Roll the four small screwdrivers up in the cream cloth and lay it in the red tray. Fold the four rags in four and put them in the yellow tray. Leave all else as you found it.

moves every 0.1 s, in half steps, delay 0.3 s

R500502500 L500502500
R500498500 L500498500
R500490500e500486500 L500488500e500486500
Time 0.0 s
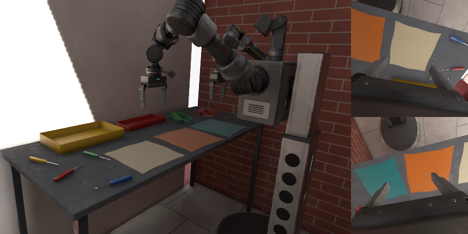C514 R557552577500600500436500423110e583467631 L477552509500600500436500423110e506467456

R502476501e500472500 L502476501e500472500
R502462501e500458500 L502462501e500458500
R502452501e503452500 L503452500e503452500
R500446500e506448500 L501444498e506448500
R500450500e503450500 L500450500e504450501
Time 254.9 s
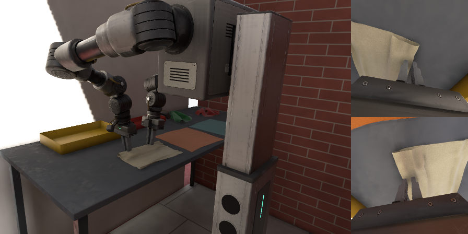C514 R472604530489599487577500436011e510508583 L449604508511599512423501564010e406507458

hold
hold
hold
hold
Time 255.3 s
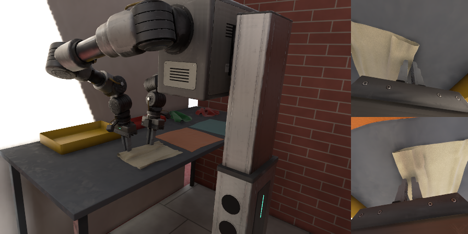C514 R472604530489599487577500436011e511508583 L449604508511599512423501564010e406507458

hold
hold
hold
hold
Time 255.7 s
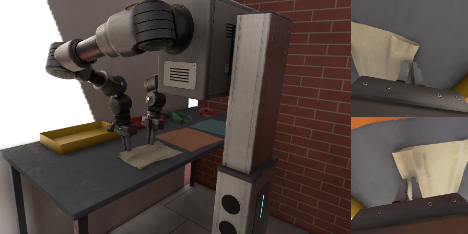C514 R472604530489599487577500436011e511508583 L449604508511599512423501564010e406507458

R499504502
R495504503 L499506502
R491504508 L496506502
R489504509 L495506503
R489504509 L493506505
R488504508 L493506505
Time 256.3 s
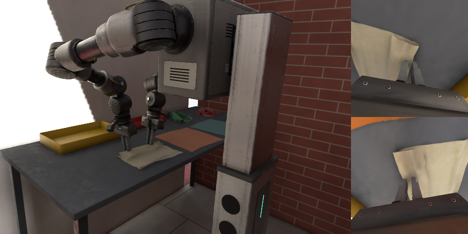C514 R471605530489599487577500436011e510508583 L449604508511599512423501564010e406507458

R488504508 L495504503
R489504509 L495506503
R489504509 L495506503
L496506502
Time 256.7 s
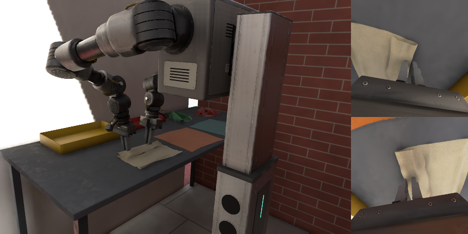C514 R469605532490599487577500436011e510507583 L448604509511599512423501564010e406507459

hold
hold
hold
R500502500500500500503 L498504499500500500504
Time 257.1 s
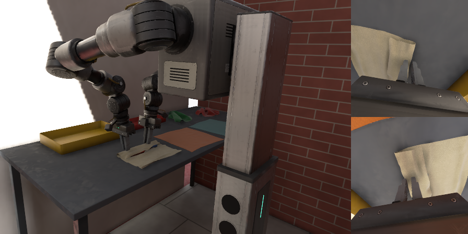C514 R467605533490599487577500436011e510507583 L447604510511599512423501564010e406507459

R500494500 L498496499
R500482500500500500508 L500484497502500501507
R508470497 L507472492
R518464492500502500503 L513468485502500501503
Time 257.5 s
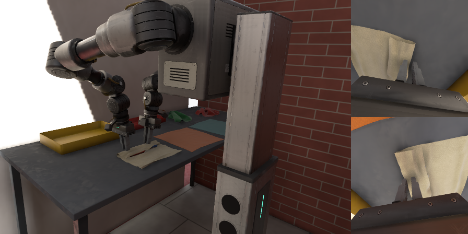C514 R467604533490599487577500436012e510507583 L447604510511599512423501564014e406507459

R531472482 L522476474499500502500
R541486474503500500500 L531488464496500502500
R548496472504500498500 L537496460495500503500
R548500472504500495504 L537500460497500503504
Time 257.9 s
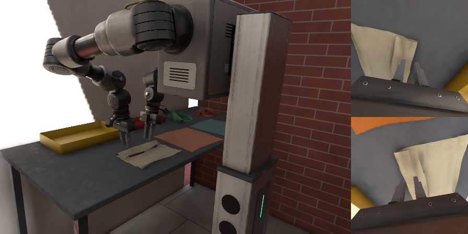C514 R470598532489599487577500436022e511503584 L448598508510599514423499564023e404504458

R548502472504500495500e487498491 L537502460497500503500
R546502471 L538502459496500502500e508500515
R547502470503500497500 L538502459496500502500
R549502471503500497505 L538502459496500502505
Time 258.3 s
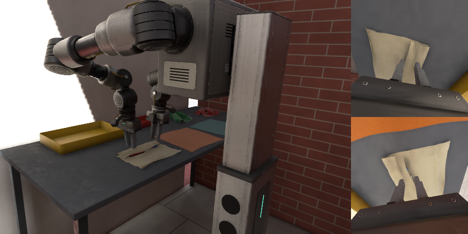C514 R479597527491599489576500436026e511504584 L455597500508599511423499564027e405504458

R548502472504500495500 L537502460495500503500
R548504472504500495500 L537504460
R548508472504500495500 L537508460496500505500
R546514474 L535514462496500505500
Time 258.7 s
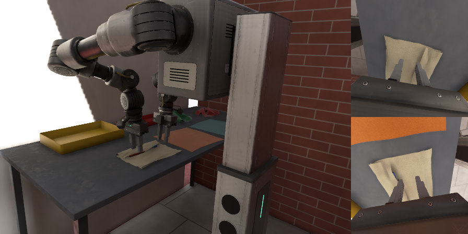C514 R488597521492599492576500436031e508505582 L463597492507599509423500564032e406505461

R535526480504498498500 L528526471
R525538487505500497503 L520536480496500502503
R509534492503500497500 L508534491496500502500
R503524497 L503526497
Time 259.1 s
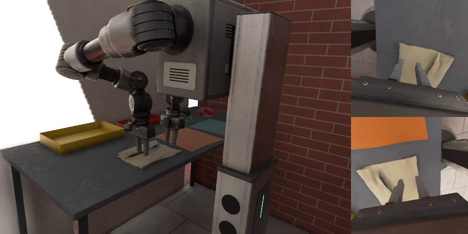C514 R498599515495600494577500436031e504510576 L470599483504600506423499564032e412510466

R499512502
hold
L500502500
hold
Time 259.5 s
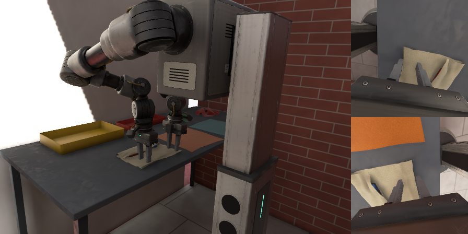C514 R500604514496600496577500436034e504514574 L471604482503600504423500564035e414514466

hold
hold
hold
R495516503501500498500 L500514506
